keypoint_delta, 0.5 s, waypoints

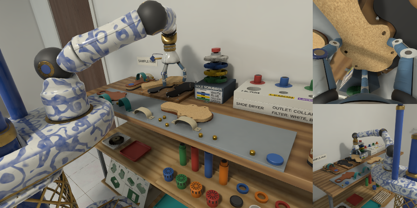R 51 276 936, -2 100 0, 60 1 80, 112, tips 0 -65 147, 56 31 147, -54 31 147. Base. Camera 370, -4 40 92, 99 10 0

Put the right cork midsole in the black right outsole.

R581506562558501491449498509t500512501i484491501m515490501 B500500500
